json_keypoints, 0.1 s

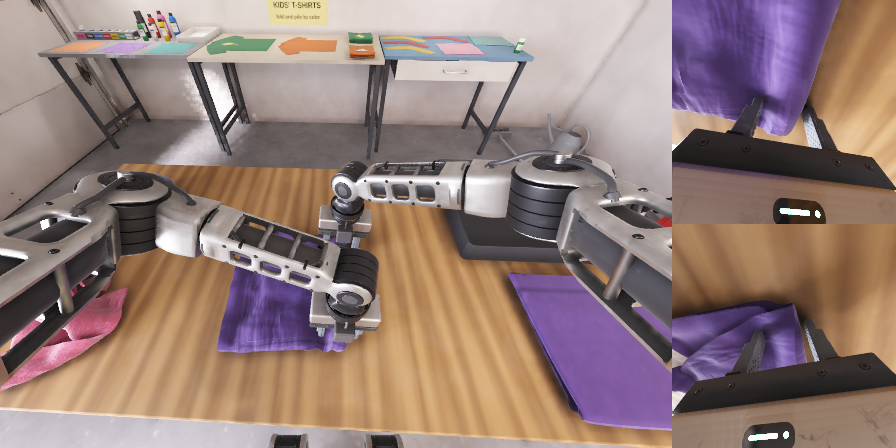R 491 -9 17, 0 9 -100, -3 -100 -9, 56. L 290 -5 17, 1 9 -100, -4 -100 -9, 56. Base. Head 0 48. Camera 118 0 520, 67 0 -74, 0 -100 0
{"right": {"points": [490.3, -20.5, 136.5, 491.8, 28.4, 20.5, 489.3, -47.4, 13.5]}, "left": {"points": [289.5, -15.8, 136.6, 288.8, -42.9, 13.7, 291.6, 32.8, 20.5]}, "base": [0.0, 0.0, 0.000], "head": [0.001, 0.839]}

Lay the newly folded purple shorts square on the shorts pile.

{"right": {"points": [490.1, -17.7, 133.5, 491.8, 28.3, 16.9, 489.3, -44.0, 11.0]}, "left": {"points": [289.5, -11.5, 133.7, 288.8, -37.3, 11.0, 291.5, 34.7, 17.2]}, "base": [-0.1, -0.1, 0.000]}
